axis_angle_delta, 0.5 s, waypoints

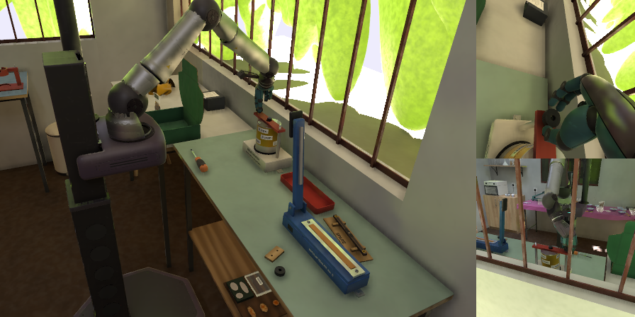R 635 208 204, 0 -1 -100, 41 91 -1, 32, tips 15 23 124, 23 70 125, 6 70 125, -10 40 66, -21 40 59. Base. Camera -116 -1079 803, 40 77 -50, 90 -44 3

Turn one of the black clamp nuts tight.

position: 0.0 -0.2 0.0; rotation: 0.01 0.01 1.00 64.0; gripper: 3.1; thumb: 0.0 0.0 0.0; index: 0.0 0.0 0.0; middle: 0.0 0.0 0.0; ring: 0.0 0.1 0.0; little: 0.0 -0.1 0.1
base: 0.0 0.0 0.0
